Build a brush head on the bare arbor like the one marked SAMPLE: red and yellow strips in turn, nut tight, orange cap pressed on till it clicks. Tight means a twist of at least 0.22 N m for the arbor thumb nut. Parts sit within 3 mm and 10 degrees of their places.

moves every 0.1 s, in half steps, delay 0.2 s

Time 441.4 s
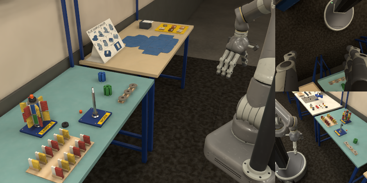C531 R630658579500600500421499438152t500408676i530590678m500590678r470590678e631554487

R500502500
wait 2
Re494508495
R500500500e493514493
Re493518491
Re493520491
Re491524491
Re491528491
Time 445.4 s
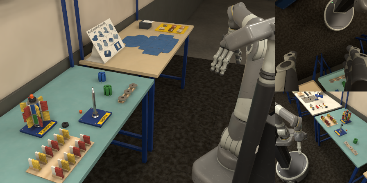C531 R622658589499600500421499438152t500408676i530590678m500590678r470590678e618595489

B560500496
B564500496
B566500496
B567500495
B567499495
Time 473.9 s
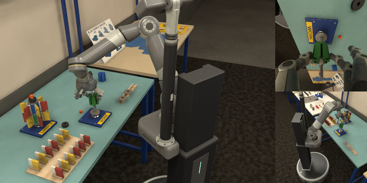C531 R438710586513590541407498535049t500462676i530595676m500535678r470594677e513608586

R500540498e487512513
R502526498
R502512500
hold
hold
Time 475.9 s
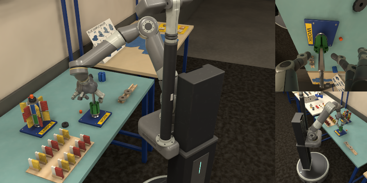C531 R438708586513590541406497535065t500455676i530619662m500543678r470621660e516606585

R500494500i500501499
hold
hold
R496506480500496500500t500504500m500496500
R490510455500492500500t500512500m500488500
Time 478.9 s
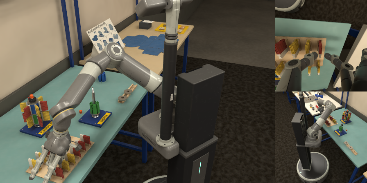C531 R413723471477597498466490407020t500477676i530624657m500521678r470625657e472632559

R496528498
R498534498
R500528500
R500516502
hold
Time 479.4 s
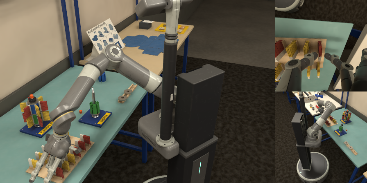C531 R413728471477597497466489407020t500477676i530624657m500521678r470625657e471634558

R502502500
R502502500
hold
Rt500504500m500496500
Rt500505500m500495500
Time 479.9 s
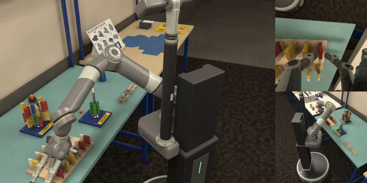C531 R413730471477597497466489407020t500477676i530624657m500521678r470625657e470635558

hold
Rt500505500m500495500
Rt500505500m500495500
Rt500505500m500495500
Rt500503499m500495498
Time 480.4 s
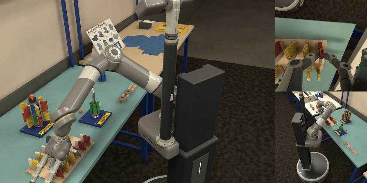C531 R413730471477597497466489407009t500483676i530624657m500515678r470625657e470635558

Rt500510495i500495504m500484492r500495504
Rt500517492i500493506m500473486r500493506
Rt500519490i500492506m500470484r500493506
R500500500t500519491i500492506r500492506
R500486500i500492506r500492506
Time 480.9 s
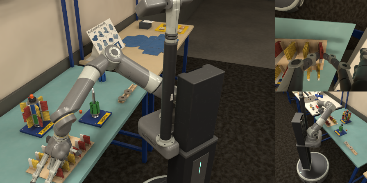C531 R413730471477597497466489407004t500485675i530619661m500512677r470620661e470635558

R500470500i500492505r500492506
R502460502i500492505r500492505e511486507
R503452508i500492505r500492505
R511438531500504500500i500492505r500492505
R519426552500506500500i500492505r500492504
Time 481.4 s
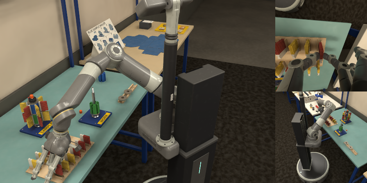C531 R413723471477597497466489407003t500486675i530607669m500512677r470608670e472633559

R527428575500510500500i500492504e557452556
R529442591500512498500e562456566
R532458602500514498500r500495502e568460569
R534470606502516498500i500498501e572464567
R534480610502516498500e574472563
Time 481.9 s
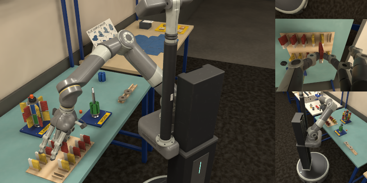C531 R419704490476597498458488410003t500486675i530596676m500512677r470598675e485621572

R532486612502516498500e576476562
R533488612500518498500e579482558
R535486612500518498500e579486556
R536482610502518496500e580490550
R534476608502520498500e580492544
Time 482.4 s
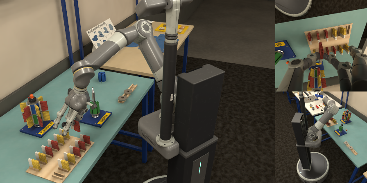C531 R428698521476597502445488417003t500486675i530595676m500512677r470595676e507614591

R534476608502520498500e582498542
R536478610502518498500e581502540
R533488612502518498500
R532502612502516498500
R530520609502514498500
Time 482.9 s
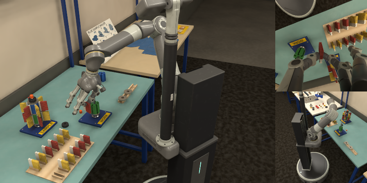C531 R439691554477597507430488429003t500486675i530595676m500512677r470595676e534614607

R526532601500512498500
R521540576500510498500
R513542549502506498500e518516518
R504538522
R501530506502502500500
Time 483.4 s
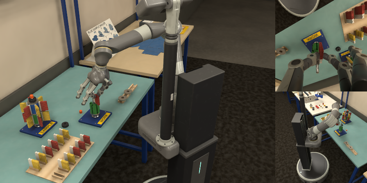C531 R445698576479597508424489436003t500486675i530595676m500512677r470595676e547618614

R502516500
R500506500
hold
hold
hold
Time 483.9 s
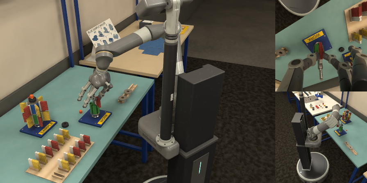C531 R446703578479597510423489437003t500486675i530595676m500512677r470595676e547620616

R502504498
R504506500498500502500
R502508500
R502510500
R500512500
R500512500
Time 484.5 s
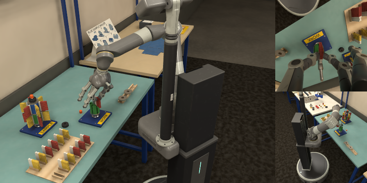C531 R446704578478597509423488437003t500486675i530595676m500512677r470595676e548621617

R500510500
R500510500
R500512500
R500514500
R500512500
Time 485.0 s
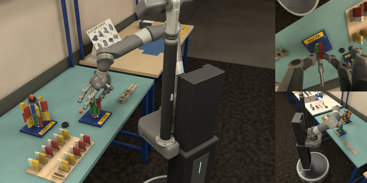C531 R446707578478597509423488437003t500486675i530595676m500512677r470595676e547621617

R500512500
R500512500
R500512500
R502512500
R502512500
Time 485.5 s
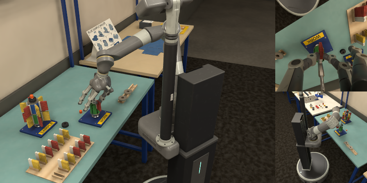C531 R446710578478597509423488437003t500486675i530595676m500512677r470595676e546621617

R500512500
R500512500
R500512500500498502500
R500512500
R500512500500500500500
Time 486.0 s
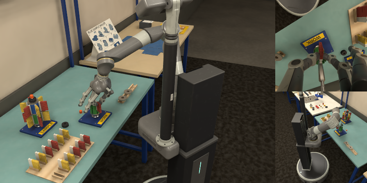C531 R446713578478597509423488437003t500486675i530595676m500512677r470595676e545622618

R500512500
R500512500
R500512500
R500512498
R500512500e497508506
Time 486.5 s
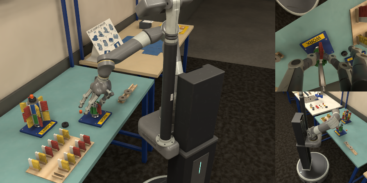C531 R446715578478597509424488437003t500486675i530595676m500512677r470595676e545622618

R500512500
R500512500
R500512500
R502510500
R502508500
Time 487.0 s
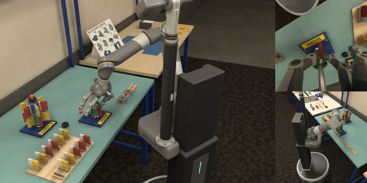C531 R446718578477597509424488436003t500486675i530595676m500512677r470595676e544624619

R500504500
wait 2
Rt500514494m500478490
R500504500t500505498m500492497
Rt500499500m500501500
Rt500498500m500502500
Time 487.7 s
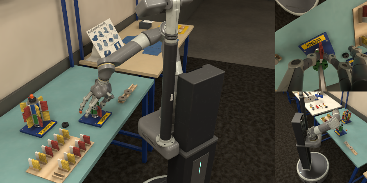C531 R446720578477597509424488436003t500486675i530595676m500513677r470595676e543624620

Rt500497500m500503500
R500500500t500496500m500503500
R502482496t500494500i500514492m500505500r500514493
R503466492i500517491r500520489
R496462482500498500500i500520488r500522486
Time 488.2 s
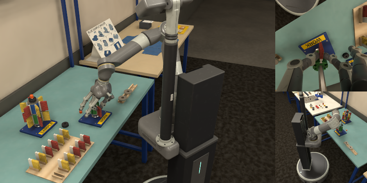C531 R446720578477597509424488436011t500482675i530595676m500516678r470595676e543624620

R483462466500496500500i500516489r500515489
R466464440500492498500i500512490r500511492
R451466421500490498500i500508493r500507495e428482471
R442474410500488500500m500501500e415486466
R439482406500486500500r500501499e411490459
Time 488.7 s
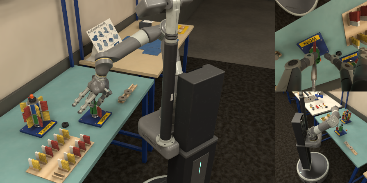C531 R442709570477597508426488434019t500477675i530620661m500520678r470620660e540620615

R437494404500486500500r500501499e406496455
R433506403500484502500e406504455
R431514407498482502500r500503497e406512455
R433518407498482502500e408520453
R433516407500482502500e410526449
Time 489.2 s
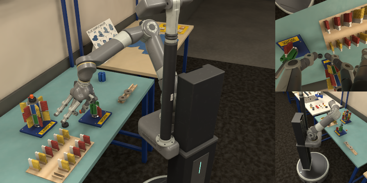C531 R423705541477597505437490423020t500477675i530624657m500521678r470623659e508619600

R431512407500482502500
R431510407498482502500
R433510407498482502500e426534437
R433512407500482502500e428538433
R433516407500484504500e433540427
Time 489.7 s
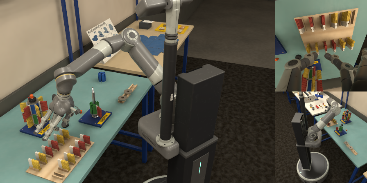C531 R406708517478597502449490415020t500477675i530624657m500521678r470622659e489625587

R433524407500486504500e437546424
R436534413498488502500
R445542426498490502500
R457548446500492504500
R477546472
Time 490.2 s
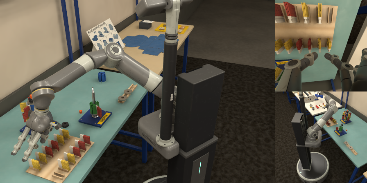C531 R386714489478598498462490408020t500477675i530624657m500521678r470622659e467640561

R491540493
R498524504498498502500
hold
hold
R504516498
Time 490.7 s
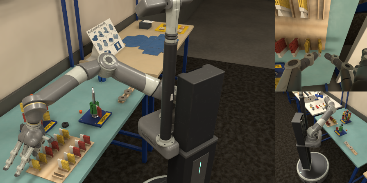C531 R382723483477597498465490407020t500477675i530624657m500521678r470622659e464645557

R508530499
R506534499500498500500e493514507
R502528500e493516507
R500518500
R500508500
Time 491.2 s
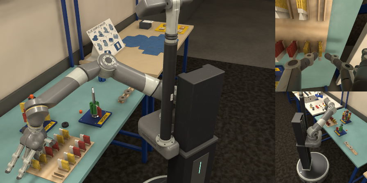C531 R383729483477597497466489407020t500477675i530624657m500521678r470622659e463648559

hold
hold
hold
hold
Rt500504500m500496500r500502498
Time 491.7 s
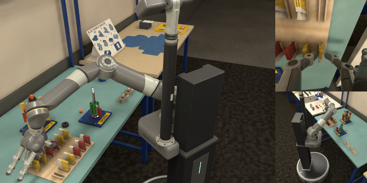C531 R383730483477597497466489406020t500477675i530624657m500521678r470622659e463648559

hold
Rm500496500
Rt500504500m500496500r500503497
Rm500496500
Rt500504500m500496500
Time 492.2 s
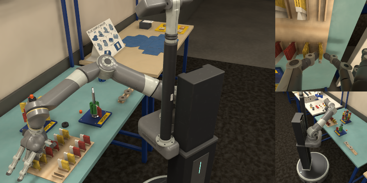C531 R383730483477597497466489406013t500481675i530624657m500517678r470621660e463648559

Rt500504500m500496500
Rt500502499m500496498
Rt500509496i500495504m500484493r500501499
Rt500516492i500493506m500473486r500497502
R502492500t500519491i500492506m500471485r500494505
R502478500i500492506m500471485r500493505
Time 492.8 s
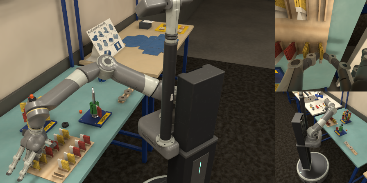C531 R383730483477597497466489406005t500485675i530622659m500513677r470619662e463648559

R502464502i500492506r500495503
R504454504i500492505r500496503
R513442515500498500500i500492505r500494504
R531430535500494500500i500492505r500494504e533454537
R549430557500492500500i500492505r500498501e544448563
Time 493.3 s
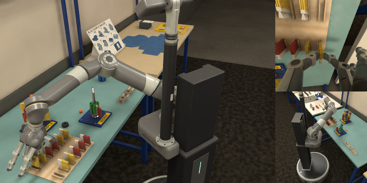C531 R384721484477597497467489406003t500485675i530609668m500512677r470610669e466642560

R559442576500490500500i500492504r500499501e555446578
R564456587500488498500i500492504r500498501e564452587
R567468595502488498500i500494503r500498501e570460587
R567480599502488498500r500501499e574468587
R565488599500486496500i500498501r500499500e578476586
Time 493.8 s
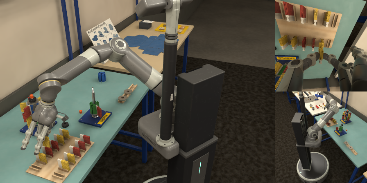C531 R398704502476597494476488404003t500485675i530598675m500512677r470604672e483628582

R565490601500486496500e581482582
R567492601500488496500r500496502e585488578
R569492599500488498500r500495502e589494573
R569490599500488498500e594498567
R569486599500488496500r500496502e597502561
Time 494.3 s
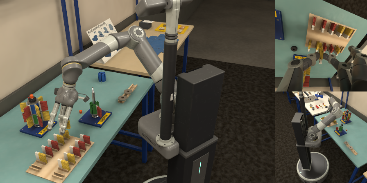C531 R415700527477597492487489401003t500485675i530595676m500512677r470602673e501624601

R571486597502488496500r500496502e599508556
R571486595502488498500e600514550
R569484595500488498500e602518546
R567486599500488496500e601520538
R565490601500488496500e598524529
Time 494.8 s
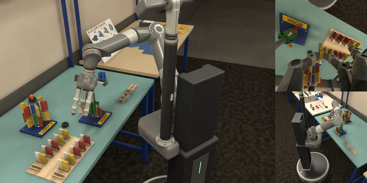C531 R436696556478597489501489401003t500485675i530595676m500512677r470595676e535627622

R555498600502486498500e586526524
R539510596502486498500
R521526578500490496500
R503540557500492498500
R493542533502494498500
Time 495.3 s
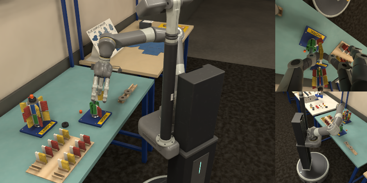C531 R450694581480597487512489401003t500485675i530595676m500512677r470595676e555634628

R495536514
R500524502
R502512500
hold
hold
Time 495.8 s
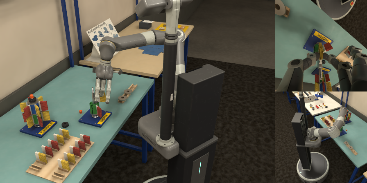C531 R450703589482597486517489402003t500485675i530595676m500512677r470595676e556638630

hold
R500504500
R500506500498500502500
R500508500
R502510500
R500512500
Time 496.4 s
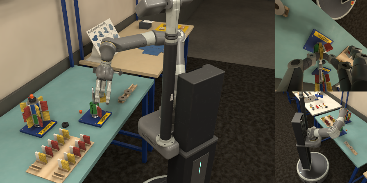C531 R450704589481597485517488402003t500485675i530595676m500512677r470595676e556638631

R500512500
R500510500
R500510500
R500512500
R500514500e497508506
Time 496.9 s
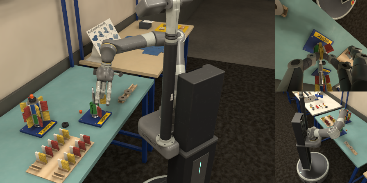C531 R450707589481597485516488402003t500485675i530595676m500512677r470595676e556639631

R500512500e497508506
R500512500e498504502
R500512500
R500512500
R500512500t500519491m500473486
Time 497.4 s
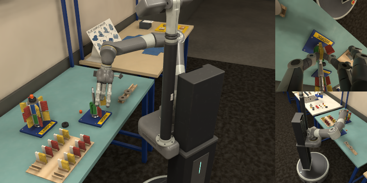C531 R450710589481597485517488402003t500485675i530595676m500512677r470595676e556641633

R500512500
R500512500
R500512500
R500512500
R500512500
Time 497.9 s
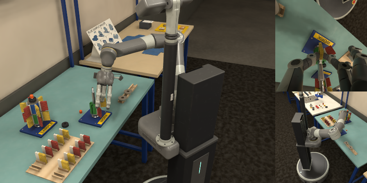C531 R450712589481597485516488402003t500485675i530595676m500512677r470595676e556642633

R500512500
R500512500
R500512500
R500512500
R500512500
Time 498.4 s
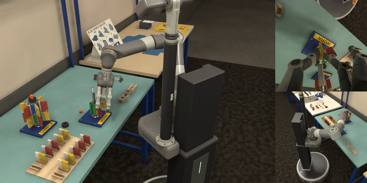C531 R450715589481597485516488402003t500485675i530595676m500512677r470595676e555643634

R500512500500498500500
R500512500
R500512500
R500512500
R500512500
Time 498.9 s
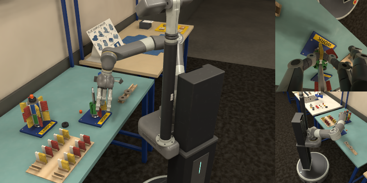C531 R450718589482597485517488402003t500485675i530595676m500512677r470595676e555644634

hold
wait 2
R500504500t500510496m500486494
Rt500501500m500499500
Rt500498500m500501500
Rt500497500m500502500
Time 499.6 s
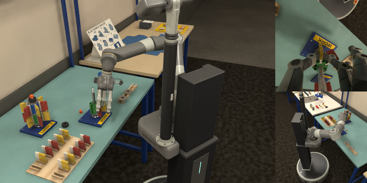C531 R450720589482597485517488402004t500485675i530595676m500513677r470595676e555644634

Rt500496500m500503500
R500500500t500495500i500508496m500505500r500508496
R504482500t500495500i500517491m500505500r500517491e506498499
R506466499i500517490m500504500r500523486
R507460489500502500500i500516489r500519487
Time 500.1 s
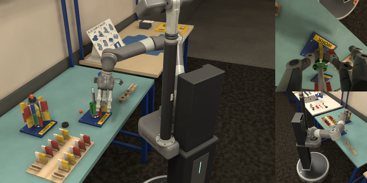C531 R450719589482597485517488402014t500480675i530599674m500518678r470599675e555644634

R505462472500504500500t500499501i500514489r500510492
R498470440500508500500i500511491r500507494
R490478411500510500500
R482488394500512498500i500504497e435470482
R475494387500514500500r500501499e420470476
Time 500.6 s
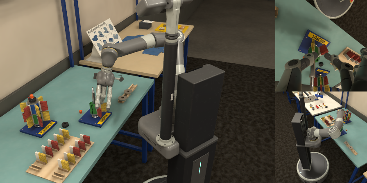C531 R451709579480597486513489401020t500477676i530622659m500520678r470622659e555640632

R467496388500516500500e413468470
R460498390498516500500
R454500391498516502500r500501499
R454502393498516502500
R454502391498516502500e406474435
